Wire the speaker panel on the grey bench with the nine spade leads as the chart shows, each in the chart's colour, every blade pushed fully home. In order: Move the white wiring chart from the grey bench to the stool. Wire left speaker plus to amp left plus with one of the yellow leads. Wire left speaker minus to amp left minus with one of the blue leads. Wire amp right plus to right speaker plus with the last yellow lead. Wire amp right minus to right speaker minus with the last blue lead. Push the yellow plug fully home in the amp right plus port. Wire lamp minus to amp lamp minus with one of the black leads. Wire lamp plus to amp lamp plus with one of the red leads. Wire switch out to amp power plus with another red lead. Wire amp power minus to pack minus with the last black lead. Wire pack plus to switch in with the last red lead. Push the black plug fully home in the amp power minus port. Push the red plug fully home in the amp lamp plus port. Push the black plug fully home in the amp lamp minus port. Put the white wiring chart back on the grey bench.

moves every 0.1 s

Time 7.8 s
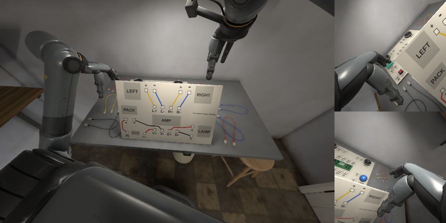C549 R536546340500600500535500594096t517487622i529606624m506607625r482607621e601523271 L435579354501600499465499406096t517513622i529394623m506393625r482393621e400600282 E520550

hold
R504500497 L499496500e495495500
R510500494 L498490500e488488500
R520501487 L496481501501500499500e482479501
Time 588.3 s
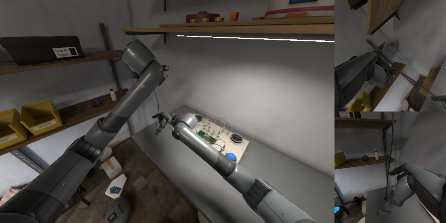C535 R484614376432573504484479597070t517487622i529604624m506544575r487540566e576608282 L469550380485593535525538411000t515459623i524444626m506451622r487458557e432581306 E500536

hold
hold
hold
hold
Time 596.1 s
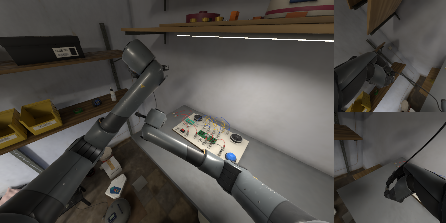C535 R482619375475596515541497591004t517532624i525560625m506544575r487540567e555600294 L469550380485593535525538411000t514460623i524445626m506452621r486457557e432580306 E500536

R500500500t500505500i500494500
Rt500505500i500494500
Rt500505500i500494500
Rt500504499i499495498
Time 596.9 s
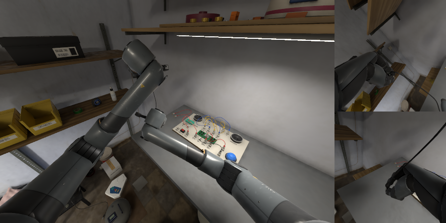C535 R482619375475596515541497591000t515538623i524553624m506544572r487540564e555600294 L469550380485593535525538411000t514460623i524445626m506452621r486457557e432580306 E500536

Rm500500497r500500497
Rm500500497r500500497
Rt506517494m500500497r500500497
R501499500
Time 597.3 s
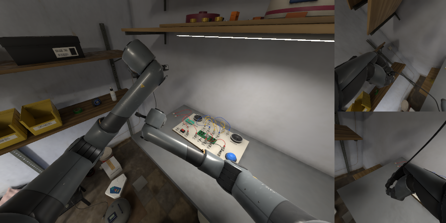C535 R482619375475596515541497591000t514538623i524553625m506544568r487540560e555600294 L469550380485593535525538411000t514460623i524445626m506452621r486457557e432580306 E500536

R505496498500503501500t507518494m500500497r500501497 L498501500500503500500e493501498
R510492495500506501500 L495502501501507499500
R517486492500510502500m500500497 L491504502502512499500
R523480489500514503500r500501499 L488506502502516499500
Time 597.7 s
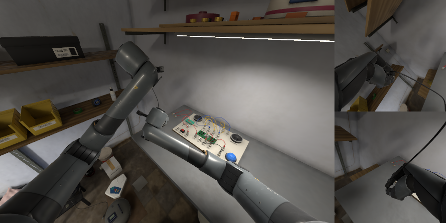C535 R487615374474595517549498587000t514538623i524553625m506544565r487541558e556601293 L467551381489592537516539409000t514460623i524445626m506452621r486457557e427583304 E500536

R527474486499518504500 L484508503502521498500t506474489i498520492m500506497
R527471484499520505500 L483510504502524498500t506472487i498521491
R520472484499520504500e497498502 L485513504503523498500
R512474486499518504500e509481515 L489516504503521498500m500507496
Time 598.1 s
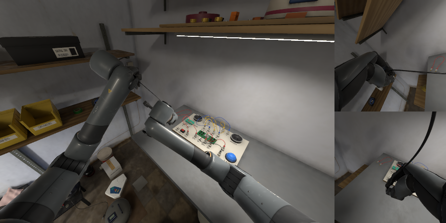C535 R497604368473593524571502571000t514538623i524553625m506544564r487542557e557603292 L462556383504591541487541410000t514460623i524445626m506452622r486457557e419591297 E500536

R504474488500516504500e535443535 L493521504502521498500
R505479489499515502500e547414541 L498528505502521498500
R509483490498515502500t508518493m500501499r500501499e532423528 L501534505503521498500
R507486491498512502500e514450514 L504543505503523498500
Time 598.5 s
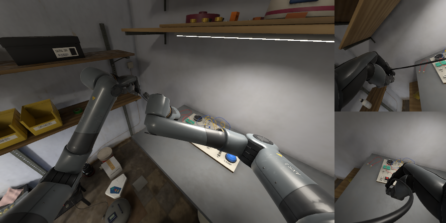C535 R499596363475592530583505555000t514538623i524553625m506544564r487542557e571575305 L461565385518590540464544418000t514459623i524445626m506452622r486457557e414598289 E500536

R502489493499507501500e505469507 L506550505503524497500
R500494497499504500500e503483503 L507549505502522497500
L507541504502519498500
R501500501499500500500 L506530503502514499500
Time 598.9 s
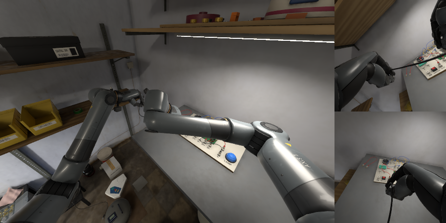C535 R500592361476592531589507546000t515538623i524553625m506545563r486543556e573567308 L465587387535587534438549438000t514459623i524445626m506452622r486457557e413604283 E500536

L504519502501509499500
L502509500500505500500
hold
hold
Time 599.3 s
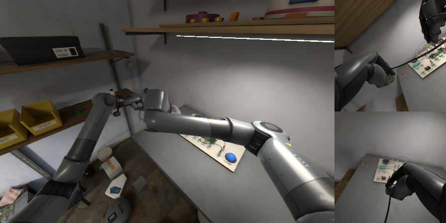C535 R500592361476592531588508546000t515538623i524553625m506545563r486543556e572567308 L466592387539587532433550445000t514459623i524445626m506452622r486457557e413604283 E500536

hold
R501500500t509518493i499482491
L500500500
hold
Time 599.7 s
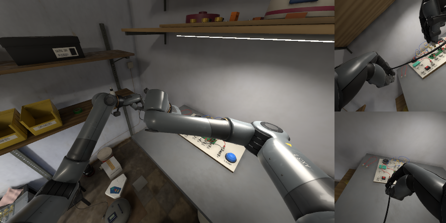C535 R500592361476592531588508546000t516537623i524553625m506545563r486543556e572567307 L466592387539587532433550445000t514459623i524445626m506452622r486457557e413604283 E500536

hold
B504500492
B510500477
L502501502 B517499458
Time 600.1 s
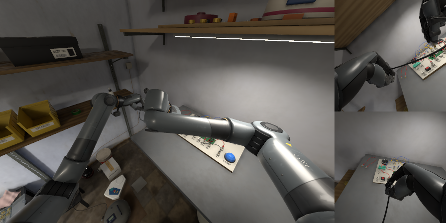C535 R500592361476592531588507546000t517537623i524553625m506545563r486543556e574567308 L466592387539586532434550445000t514459623i524446626m506452622r486457557e414604286 E500536

R503502503 B523499442
B528498433
L503500502 B530498429
R502499500 B529498430
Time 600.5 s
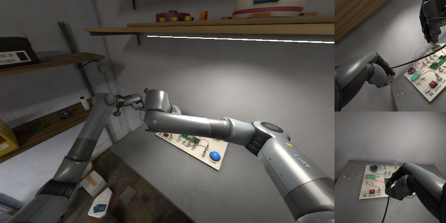C535 R500592361476592531588507546000t517537623i524553625m506545563r486543556e573567307 L466592387539587532433550445000t514459623i524446626m506452622r486457557e413604283 E500536

R501499499 B526498438
R500499498 B520498450
B514499467
R498499497 L498499497 B507499486
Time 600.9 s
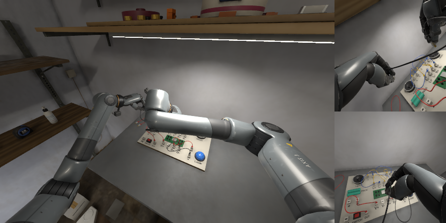C535 R501592361476592530588508546000t517537623i524553625m506545563r486543556e573567306 L466592387538587531433550444000t514459623i524446626m506452622r486457557e413604284 E500536

R496498497 L496498496
hold
R498499499
hold
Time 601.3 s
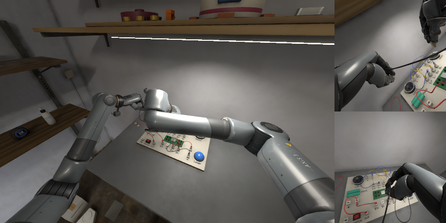C535 R500592361476592531588507546000t517537623i524553625m506545563r486543556e573567308 L466592387539587532433550445000t514459623i524446626m506452622r486457557e413604283 E500536

hold
hold
hold
hold
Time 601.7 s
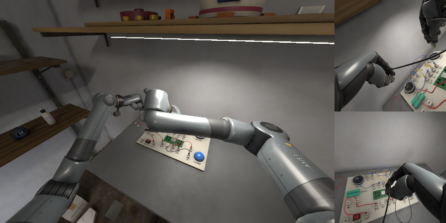C535 R500592361476592531588508546000t517537623i524553625m506545563r486543556e572567307 L466592387539587532433550445000t514459623i524446626m506452622r486457557e413604283 E500536

B500500500
hold
hold
hold
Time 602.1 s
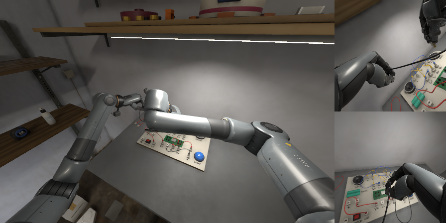C535 R500592361476592531588508546000t517537623i524553625m506545563r486543556e572567307 L466592387539587532433550445000t514459623i524446626m506452622r486457557e413604283 E500536

hold
hold
hold
R501507500 L501507500
R501516500 L501516500
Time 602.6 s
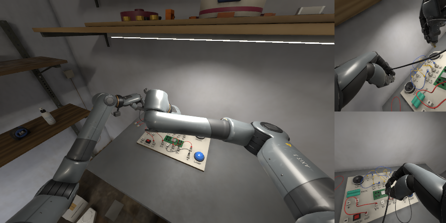C535 R500593361476592531588508546000t517537623i524553625m506545563r486543556e572567307 L466593387539587532433550445000t514459623i524446626m506452622r486457557e413604283 E500536

R501529500 L501528500
R501540500 L502537500
R501551499e504520493 L502543499
R502556499e504519493 L501542499
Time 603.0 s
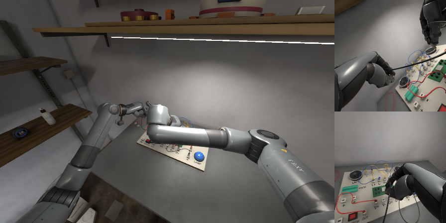C535 R501610361476592531588507546000t517537623i524553625m506545563r486543556e574574305 L467608387539587532433550445000t514459623i524446626m506452622r486457557e415609278 E500536

R502553500e502518493 L501535500
R501546500e500517493 L501526500
R501537499e499513495 L500517500
R501527499 L500510499
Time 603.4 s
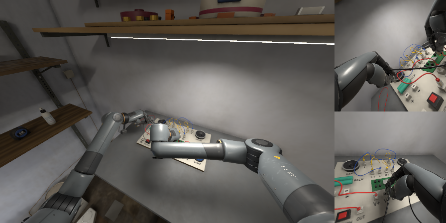C535 R501630361476592531588507546000t517537623i524553625m506545563r486543556e574582302 L467620387539586532433550445000t514459623i524446626m506452622r486457557e416612275 E500536

R500517499t502518493 L500505499
R500511499
R500505500
hold
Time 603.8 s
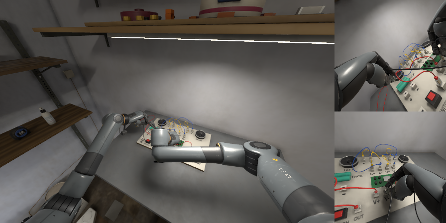C535 R501635361476592531588507546000t514538623i524552624m506545563r486543556e573584302 L467621387539586532434550445000t514459623i524446626m506452622r486457557e416612275 E500536

hold
hold
hold
hold
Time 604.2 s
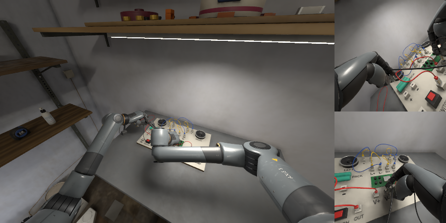C535 R501635361476592531588507546000t513538623i524552624m506545563r486543556e573583302 L467621387539586532434550445000t514459623i524446626m506452622r486457557e416612275 E500536

hold
hold
hold
R501501500499502503500
R501503500499503504500
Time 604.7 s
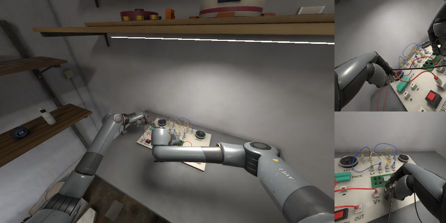C535 R501635361474592530589510545000t513538623i524552624m506545563r486543556e574584301 L467621387539586532434550445000t514459623i524446626m506452622r486457557e416612275 E500536

R501504500498503505500
R502504500498503505500
R502504500
R501503500500501501500
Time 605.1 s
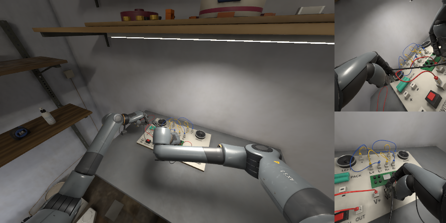C535 R502637361471591530590515542000t513538623i524552624m506545563r486543556e575585300 L467621387539586532434550445000t514459623i524446626m506452622r486457557e416612275 E500536

R500503501
hold
R500502500
hold
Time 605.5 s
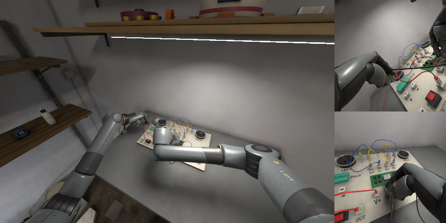C535 R502637361471591530590515541000t513538623i524552624m506545563r486543556e574586300 L467621387539586532434550445000t514459623i524446626m506452622r486457557e416612275 E500536

hold
hold
hold
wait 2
R500502500
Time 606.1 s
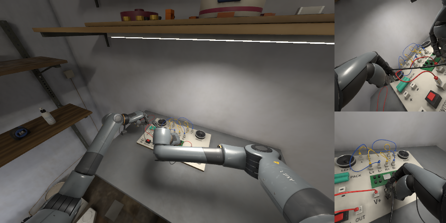C535 R502637361471591530590515541000t512538623i524552624m506545563r486543556e575586300 L467621387539586532434550445000t514459623i524446626m506452622r486457557e416612275 E500536

R500504500499500501500
R500506500
R500508500
R500510500498501500500
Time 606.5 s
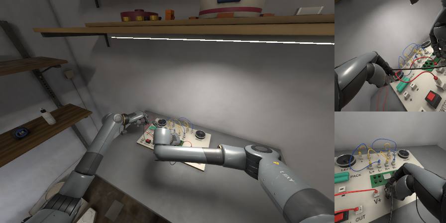C535 R502638362470591530590516541000t512538623i524552624m506545563r486543556e575586301 L467621387539586532434550445000t514459623i524446626m506452622r486457557e416612275 E500536

R501511501
R500512501498500501500
R500514500498500501500
R501516500e499502499
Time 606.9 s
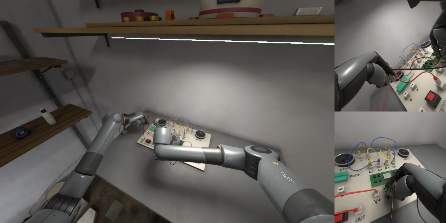C535 R502639362470591529590517540000t512538623i524551624m506545562r486543556e574587301 L467621387539586532434550445000t514459623i524446626m506452622r486457557e416612276 E500536

R500500501499500500500
hold
hold
hold
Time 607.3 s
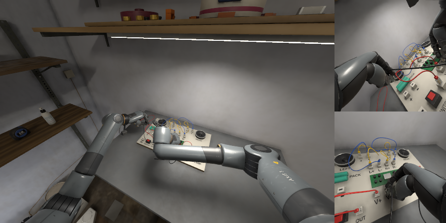C535 R502639362471591528590517540000t512538623i524552624m506545562r486543556e574586300 L467621387539586532434550445000t514459623i524446626m506452622r486457557e416612275 E500536

hold
hold
hold
hold
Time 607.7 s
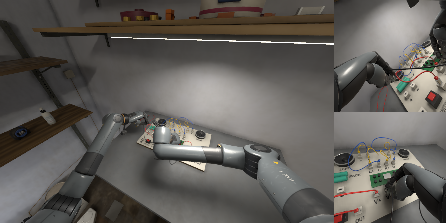C535 R502639362471591528590517540000t512538623i524552624m506545562r486543556e574586300 L467621387539586532434550445000t514459623i524446626m506452622r486457557e416612275 E500536

hold
hold
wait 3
R500501499t506515495i499486494m500500502r500500501
Rt506504498i500497498m500499506r500498504
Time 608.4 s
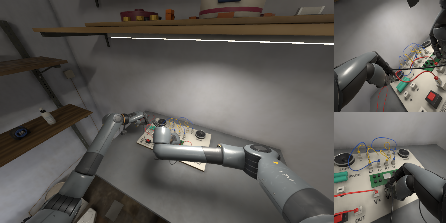C535 R502639362470591528590517540000t512539623i524552624m506544563r486543557e574586300 L467621387539586532434550445000t514459623i524446626m506452622r486457557e416612275 E500536

Rt505493500i501509500m500499511r500496507
R500501499499500501500t504489501i501513500r500499506
Rt503489501i501512500m500502509r500500506
Rt501493501i501507501m500503508r500500504
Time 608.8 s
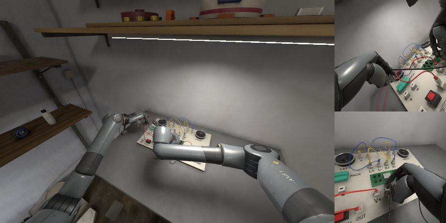C535 R501638362470592527590517540008t517529623i525564624m506542572r487541564e574586301 L467621387539586532434550445000t514459623i524446626m506452622r486457557e417612275 E500536

Rt500498501i500502501m500503507
hold
R502502501t500501500i500499500
R502500501 L500501501499499500500
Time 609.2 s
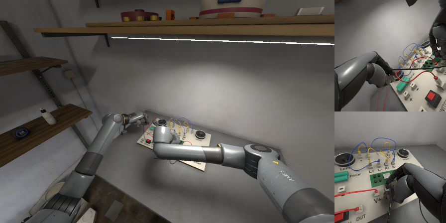C535 R502638362470592527590517540012t517527624i525566625m506544577r487540566e574586301 L467621387539586532434550445000t514459623i524446626m506452622r486457557e416612275 E500536

R502494500 L500501502497497500500
R501487500m500501501 L500501503495493499500
R501476501501499500500m500501500 L500501504492489498500
R501465501m500500499 L499501504488485498500
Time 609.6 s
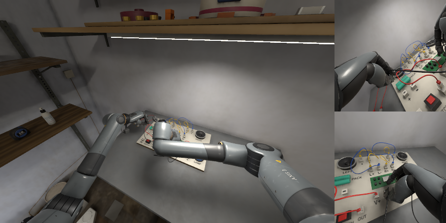C535 R502630361470591527590517540011t517528624i525566625m506545578r487540566e575584301 L466622388537589528442545432000t514459623i524446626m506452622r486457557e417613275 E500536

R502458502502497498500m500499498 L499501505485482498500
R504455504503493495500m500499498 L499502506484480497500
R506457507504488492500m500499498e509474507 L498503507484480497500
R509464508505484488500e513472505 L499505507484480498500
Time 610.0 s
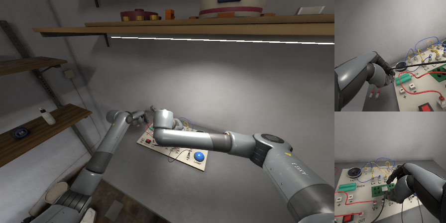C535 R504612364475593528585507553011t517528624i525566625m506544575r487540566e577576303 L465623391534593516467527410000t514459623i524446626m506452622r486457557e422613277 E500536

R509472509507481486500e514475502 L500508506484479498500
R510481509508480486500e516478499 L501512504484479497500
R510489510508479486500 L502516501485481498500
R510496510508479485500 L505518499487484498500
